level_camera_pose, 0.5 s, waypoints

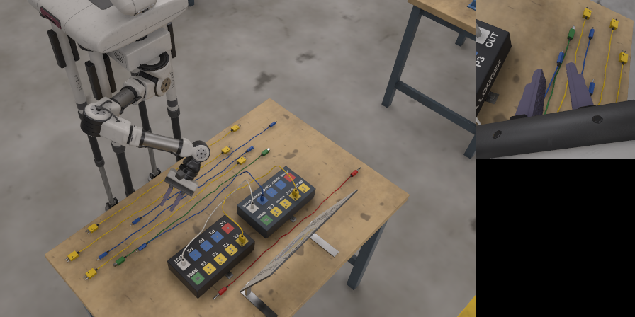R -229 1474 1002, -50 64 -58, -86 -40 31, 27. Base. Camera 1649, 1 77 64, 100 -1 0
R443868500450564442414460531027 B500500500

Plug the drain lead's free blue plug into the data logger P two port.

R424899489441558444431501572027
